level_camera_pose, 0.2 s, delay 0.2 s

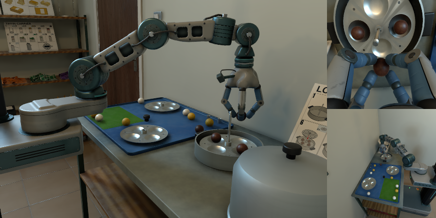R 268 279 869, 4 100 1, 28 -2 96, 30, tips 0 -25 157, 23 0 157, 0 25 157, -25 0 157. Base. Camera 1243, 0 29 96, 100 -1 0
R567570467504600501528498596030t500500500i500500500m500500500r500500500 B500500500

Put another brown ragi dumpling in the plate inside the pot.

R567588467500600500529500596015t500502499i496499499m500495498r504499498
